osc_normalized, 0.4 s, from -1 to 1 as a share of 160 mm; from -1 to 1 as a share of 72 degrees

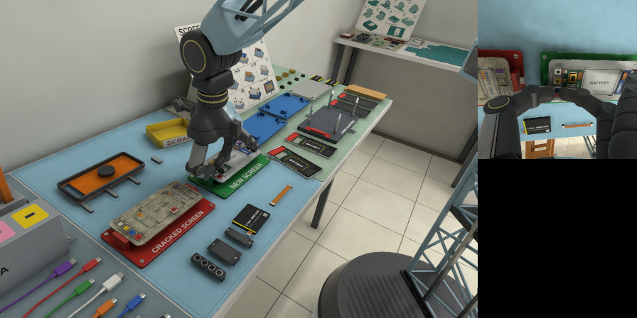R 709 -47 845, -7 -9 -99, -63 -77 12, 5, tips 0 -16 158, 30 117 164, 0 12 160, -30 121 160. Camera 740 554 1285, -12 -82 -56, -99 7 10

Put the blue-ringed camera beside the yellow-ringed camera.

[-0.005, -0.004, -0.016, 0.000, 0.000, 0.000, 0.98, 0.000, 0.000, 0.000, 0.000, 0.000, 0.000, 0.000, 0.000, 0.000, 0.000, 0.000, 0.000]
